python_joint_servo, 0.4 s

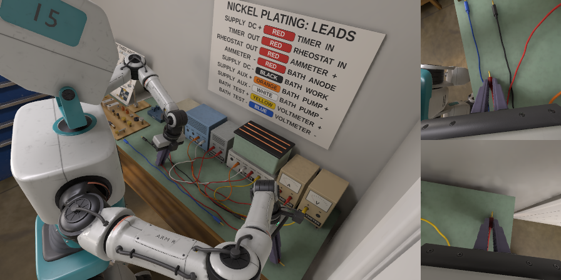R joints 106 54 -120 97 -103 80 -65, 506 -409 23, 12 -35 -93, -95 -32 0, 11. L joints 103 28 -113 112 -74 85 0, 331 151 21, -24 21 -95, 96 22 -19, 11. Torso joints 337. Base. Camera 99 -598 778, 42 66 -63, 87 -49 7
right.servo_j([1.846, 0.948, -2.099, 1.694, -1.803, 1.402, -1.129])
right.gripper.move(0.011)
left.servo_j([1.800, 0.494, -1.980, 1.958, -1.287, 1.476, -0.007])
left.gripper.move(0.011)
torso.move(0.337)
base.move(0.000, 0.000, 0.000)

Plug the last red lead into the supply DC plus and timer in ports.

right.servo_j([1.956, 0.940, -2.013, 1.803, -1.722, 1.466, -1.212])
right.gripper.move(0.000)
left.servo_j([1.880, 0.508, -1.944, 1.956, -1.254, 1.544, -0.168])
left.gripper.move(0.000)
